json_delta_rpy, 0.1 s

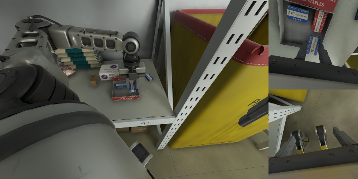R 330 -87 728, 0 0 -100, 0 -100 0, 110. L 336 328 573, 0 0 -100, 80 -60 0, 31. Base. Head 47 46. Camera 95 59 920, 48 51 -72, 73 -69 0

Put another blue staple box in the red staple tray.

{"left": {"position": {"x": -0.2, "y": -0.2, "z": -2.0}, "grip": 0.26}}
